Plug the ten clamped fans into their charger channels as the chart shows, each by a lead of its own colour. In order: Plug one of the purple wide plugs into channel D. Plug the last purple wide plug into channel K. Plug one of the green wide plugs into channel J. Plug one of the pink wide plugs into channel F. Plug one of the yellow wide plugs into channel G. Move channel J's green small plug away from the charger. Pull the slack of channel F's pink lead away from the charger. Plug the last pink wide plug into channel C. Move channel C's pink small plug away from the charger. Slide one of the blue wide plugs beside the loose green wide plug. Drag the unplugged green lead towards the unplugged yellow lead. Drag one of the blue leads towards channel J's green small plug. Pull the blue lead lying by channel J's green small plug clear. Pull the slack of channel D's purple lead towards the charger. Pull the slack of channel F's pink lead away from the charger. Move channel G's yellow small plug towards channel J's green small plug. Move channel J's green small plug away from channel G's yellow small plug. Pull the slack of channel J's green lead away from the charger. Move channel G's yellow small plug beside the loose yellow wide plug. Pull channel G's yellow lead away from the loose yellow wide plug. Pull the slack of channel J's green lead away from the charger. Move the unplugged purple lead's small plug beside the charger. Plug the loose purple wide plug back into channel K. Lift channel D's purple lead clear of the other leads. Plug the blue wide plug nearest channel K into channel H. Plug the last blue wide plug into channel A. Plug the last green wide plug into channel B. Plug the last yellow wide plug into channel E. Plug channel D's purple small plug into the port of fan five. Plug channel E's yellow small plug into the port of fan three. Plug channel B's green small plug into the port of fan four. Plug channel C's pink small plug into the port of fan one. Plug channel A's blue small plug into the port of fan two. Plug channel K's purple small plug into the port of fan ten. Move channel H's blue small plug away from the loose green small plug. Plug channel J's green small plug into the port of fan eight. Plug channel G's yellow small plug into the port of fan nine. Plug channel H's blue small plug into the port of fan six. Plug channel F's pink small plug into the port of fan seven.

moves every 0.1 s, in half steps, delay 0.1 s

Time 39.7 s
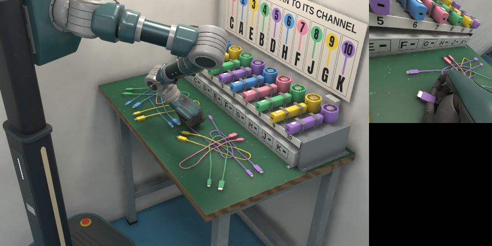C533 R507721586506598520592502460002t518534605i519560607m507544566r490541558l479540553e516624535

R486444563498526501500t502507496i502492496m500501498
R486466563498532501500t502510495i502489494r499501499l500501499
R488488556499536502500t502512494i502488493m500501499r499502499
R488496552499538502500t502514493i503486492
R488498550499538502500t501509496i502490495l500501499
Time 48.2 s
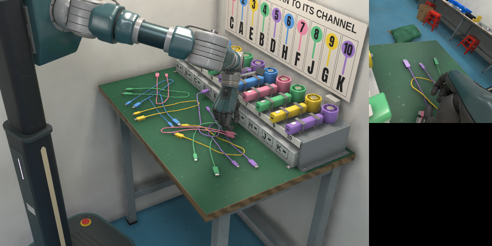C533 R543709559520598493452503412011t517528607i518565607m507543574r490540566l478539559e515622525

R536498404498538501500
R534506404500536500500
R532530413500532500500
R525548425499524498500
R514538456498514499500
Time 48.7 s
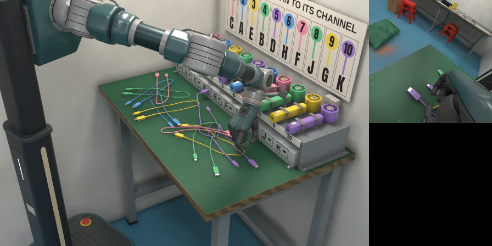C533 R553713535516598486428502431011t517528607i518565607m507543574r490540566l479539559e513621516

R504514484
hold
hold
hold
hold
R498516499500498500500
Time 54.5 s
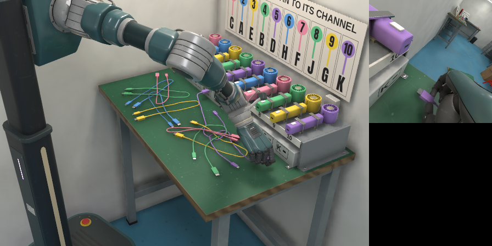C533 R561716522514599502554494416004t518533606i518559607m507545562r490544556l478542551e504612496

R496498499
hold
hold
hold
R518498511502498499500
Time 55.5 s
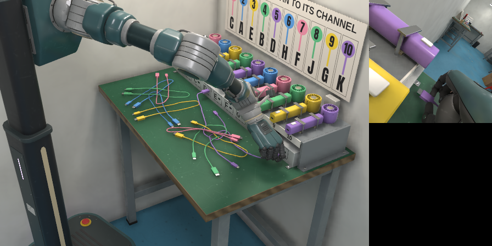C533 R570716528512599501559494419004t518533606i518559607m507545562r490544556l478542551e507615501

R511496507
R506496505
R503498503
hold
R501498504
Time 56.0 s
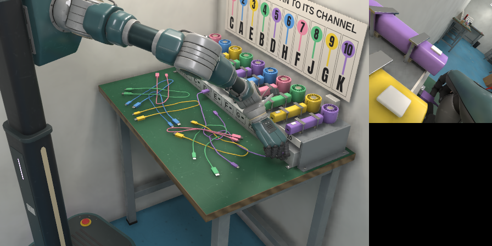C533 R573716530512599501558493419004t518534606i518559607m507545562r490544556l478542551e508616504

R503498503
R503498503t501508497i502490494e505498509
R503498503t501510496i502488493
Rt502512494i503487491
Rt502515493i503485490
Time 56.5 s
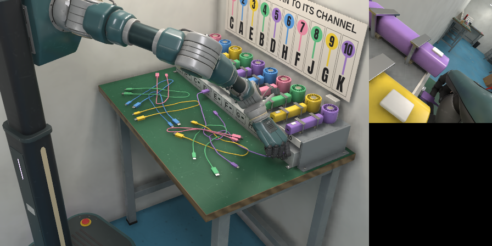C533 R574716530512599501558493419004t517533606i518559607m507545562r490544556l478542551e509616505

Rt503516492i504484489
R501498504t503518490i504482487
hold
Rt503518491i504482488
hold
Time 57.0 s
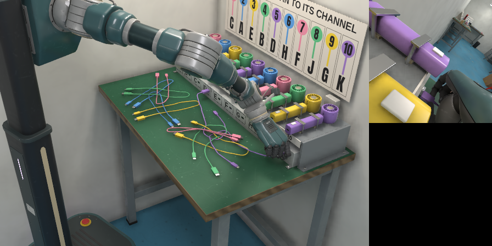C533 R574716530512599501558493419003t517534605i518559607m507545562r490544556l478542551e509616505

hold
R499498504501498496500
R498500507502498493500
R502500506506498494500
R506498505511500497500
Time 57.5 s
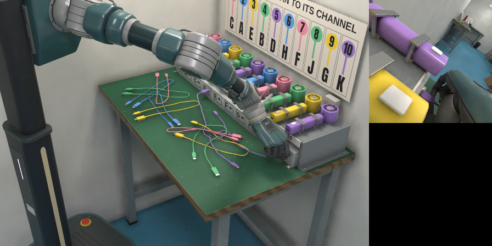C533 R574716530515599501559492419003t518534605i518559607m507545562r490544556l478542551e508616504

R504496507508500493500
R503498511501498489500
R507498510495498489500
R509498510493498492500
R510496512499500496500
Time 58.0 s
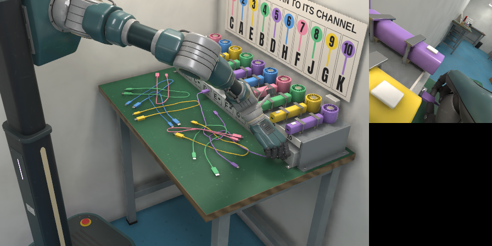C533 R574716530521598503558490419003t517534605i518559608m507545562r490544556l478542551e508616504

R508498514505500503500
R510496514511500507500
R512496511511498507500
R512496513502498501500
R513498515497498497500
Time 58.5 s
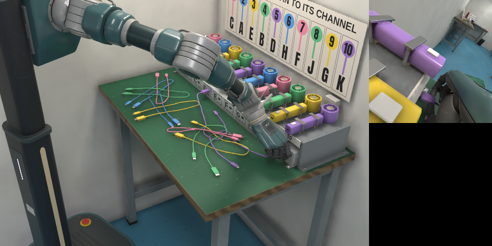C533 R575716530519598507558495419003t516534606i518559608m507545562r490544556l478542551e508616503

R508498514496498495500
R505498511t505518489i504482488
R505498509500500500500
hold
hold
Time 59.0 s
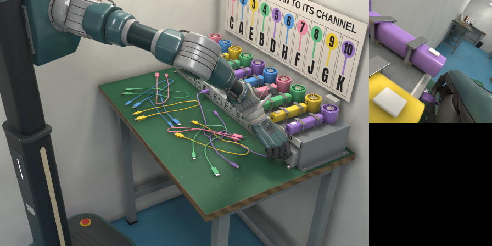C533 R575716530521598504558491419003t515534605i518560608m507545562r490544556l478542551e508616504

R502498514
R500498515499498498500
R504498513494498495500
R506498513489498493500
R507498515498500499500
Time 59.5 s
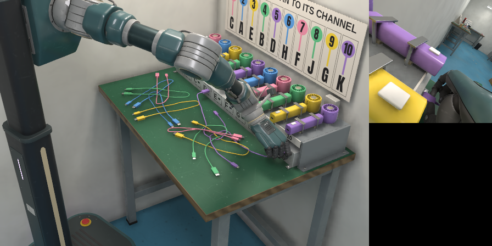C533 R575716530523597502558488420003t515535605i518560608m507545562r490544556l478542551e508616504

R510498518508500506500
R511496515516498510500
R514496512516498510500
R515498514505498503500
R512496517494498495500
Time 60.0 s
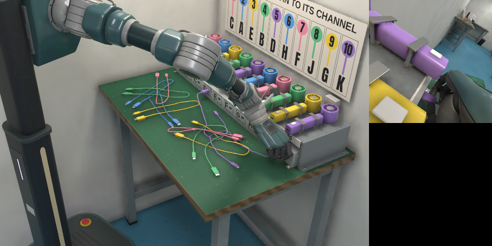C533 R576716531518598508558496419002t514535605i518559607m507545562r490544556l478542551e508616504

R507496517494498494500
R504498513
hold
R505496511
hold
hold
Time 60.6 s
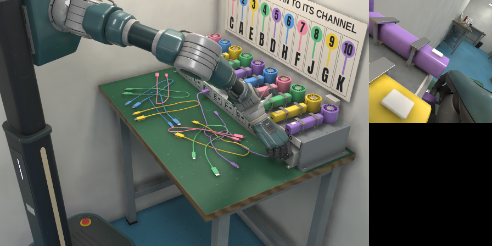C533 R576716531521598504558491419002t515535605i518559607m507545562r490544556l478542551e508617505

Rt503509496i502490495
Rt501500500i500499500
Rt500499500i500501500
Rt500498500
Rt500497500i500500499
Rt500497500i500501499
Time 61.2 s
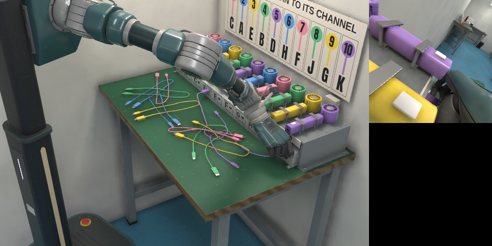C533 R577716533521598505559491420005t515534605i518562608m507545562r490544556l478542551e509617505

Rt500496501i500502499
Rt500498499i500502499
hold
Rt501500499i500501500m500500501r500499501l500500501
R491490492t502500501m500499505r500498503l501498503
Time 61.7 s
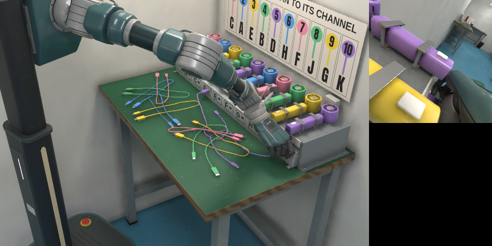C533 R577716533521598505559491420010t514530605i518565607m507545562r490544556l478542551e509617505

R481472485t502499502i500500501m500498508r500496505l501498505
R467464481500512500500i500500501m500498508r500498506l500499503
R451468482502530499500t501499501m500500506l500500502
R444482488502546501500m500501504r500500502l500500502
R443492492502556501500r500500502
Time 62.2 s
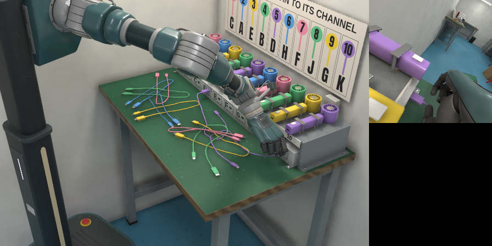C533 R570710528522598503548492412011t517529606i518565608m507543572r490540563l478540556e506613500

R444498496502562501500r500500502l500500502
R442498495504562501500r500500502
R441498493504562501500r500500502l500500502
R441498493504562501500
R444498494504562501500
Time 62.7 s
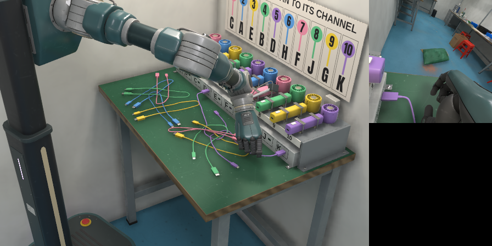C533 R556709526520598495497495400011t517528606i518565608m507544574r490540566l478540559e507614502

R444498494502562501500l501499501
R444500494502562499500e504498507
R444500494504562499500
R446498493503562497500
R445498492502562499500
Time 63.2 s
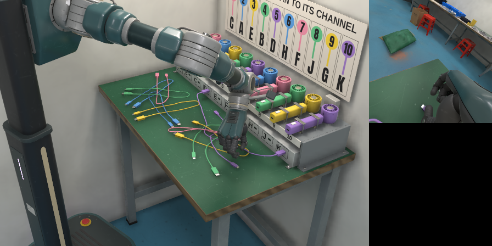C533 R542709525517598488445499416011t517528606i518565608m507544574r490540566l479539560e508614503

R446498493504562499500
R443502492503562497500
R439518491501558498500
R433542491501550498500
R443546492502536499500
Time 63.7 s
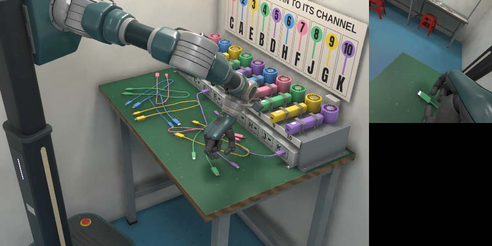C533 R528711522511598482410501456011t517528606i518565608m507544574r490540566l479539560e505613499

R469526495502518499500
hold
hold
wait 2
R504516499500502500500
R510532499501506502500
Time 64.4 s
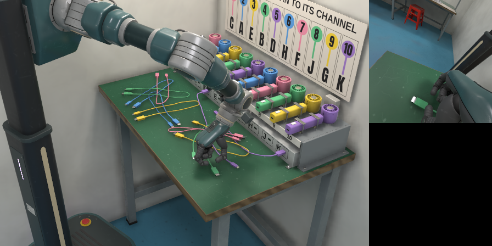C533 R522716522509598481406502467011t517528606i518565608m507544574r490540566l479539560e505613498

R508534498
R502524499500502500500
R496516499
R496512499
R498508499
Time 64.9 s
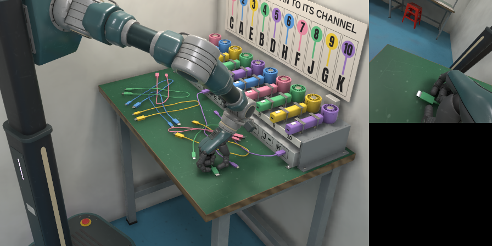C533 R524723521508598481405502469011t517528606i518565608m507544574r490540566l479539560e507617502

hold
Ri499501501
hold
Rt501502501i500498501
Rt500504501i500496501
hold
Ri500496501
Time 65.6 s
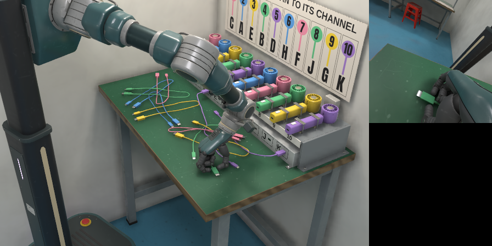C533 R524723521508598481405502469010t517529606i518564607m507544574r490540566l479539560e507617502

Rt500503500i500496500
Rt500503500i500496500
Rt500503500i500498500
Rt501505498i501494498m500500499r500500499l500500499
Rt501513494i502488494m500500497r500500497l500500497
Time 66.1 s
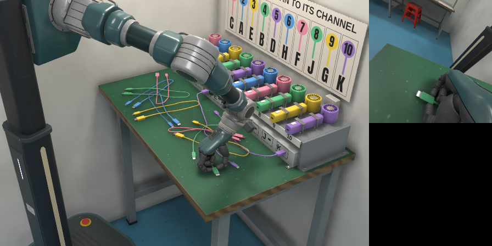C533 R524724521508598481405502470005t517532606i518560607m507544574r490540566l479539560e507617502

Rt502518490i504482490l501500497
R498504501m500500497r500500497
R498498501t502519490i504481490m500500497r500500497l501501497
R498488501m500500497
R498480499i504482489m500500497r500500497l500500498
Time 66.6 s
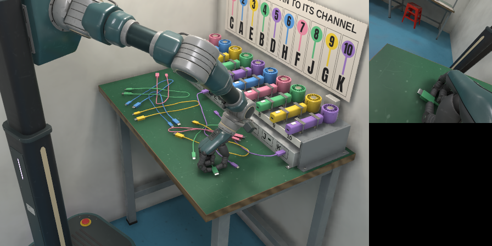C533 R524724521508598481405501470002t518534605i518559607m507544569r490540562l479539556e507617502

R501470502500498500500t502516492i504483489m500500497r500500497l500500498
R514446512500486500500t501511495i503487492m500500497l500500498
R527424521500472500500t500507497i502491495m500500497r500501497l500501498
R530436522498458501500i501490494m500500497l500501498
R524464518498448501500t501510495i500488493m500501498
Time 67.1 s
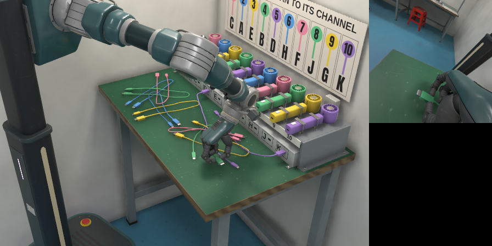C533 R526715523509598482407502463003t518534606i520559608m507544565r490540559l479540553e505614499

R519488515498444501500t502513494i502487492r500501499l500501499
R517496514500444500500t501508496i502490494m500501499l500501499
R514498512500442500500t501507497i501491495r499501499
R516498512498442501500r499502499
R516498510498442501500
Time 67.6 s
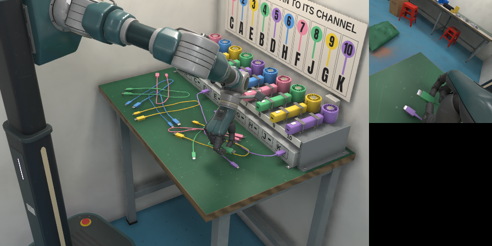C533 R533708528516598488437501422004t518534606i519559608m507545562r490541556l478542551e506614500

R516500510498444499500
R514500510499444498500
R514498512500444500500
R516498512500442500500
R516498512498442499500
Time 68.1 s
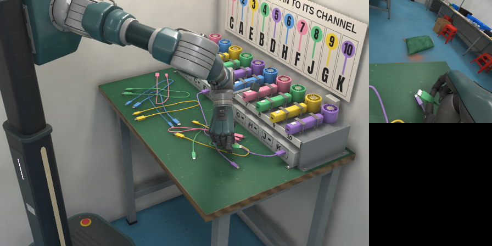C533 R538709531519598495478500402004t518534606i519559608m507545562r490543556l478542551e506613499

R516498510498444499500t501508496i502490494m500500501
R518500511500444500500i501491495
R524512516500446500500t500507497
R531524520499450498500t501508496i502490494
R540530530499464498500t501510495i503488492e515512523
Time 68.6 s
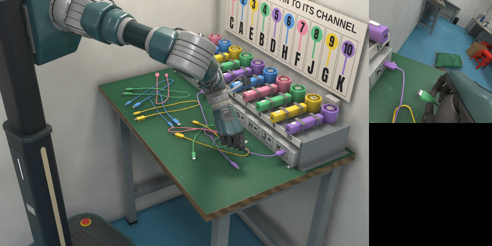C533 R544709534519598505533499405004t518534606i518559608m507545563r490543556l478542551e504612496

R545530530499480498500t501513494i503487491
R532518524t501515493i502485490
R511508507500498500500t502516492i501483489
Ri502484489
Rt501511495i503488492m500500499r500501499
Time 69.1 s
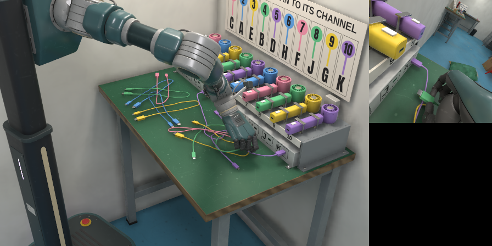C533 R552716540518598508549498413003t518534606i518559607m507545563r490543556l478542551e507615502

Rt500507498i502491495
hold
Rt501507497
hold
hold
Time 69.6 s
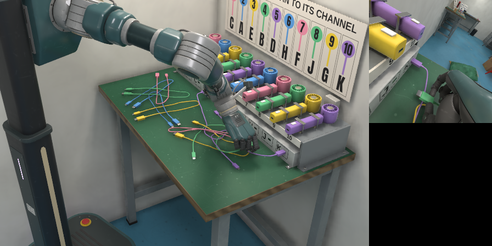C533 R552715540518598508549498413004t518533606i519559608m507545562r490543555l478542550e507615502

R493498496495500504500
R485498492488502508500
R480498489485504511500
R478498488483504512500
R483498491486504508500
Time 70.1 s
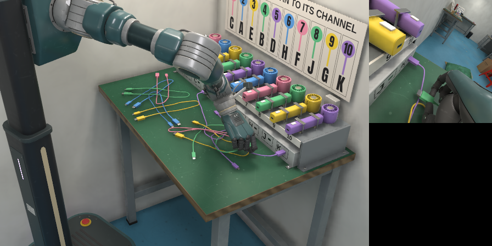C533 R550715538513599501548495412004t518533606i519559608m507545562r490543555l478542550e507615503

hold
hold
R500500500
R515500508500498500500
R533498519
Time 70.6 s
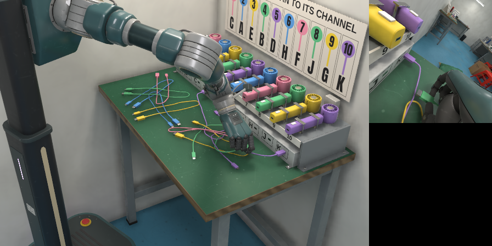C533 R548715537510599495547491412004t518533606i519559608m507545562r490543555l478542550e508616504

R542498527501498502500
R544498527499498502500
R541498525500496500500
R540498523500496500500
R531498518
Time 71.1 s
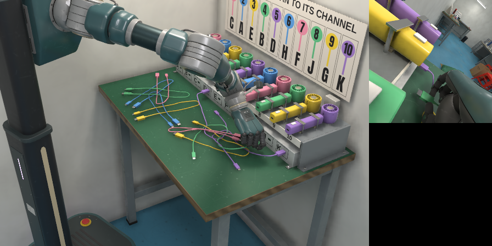C533 R558716543508600495549491413004t518533606i519559608m507545562r490543555l478542550e511619510

R519498513
R508498506
R505498503
R502498501
R503498503
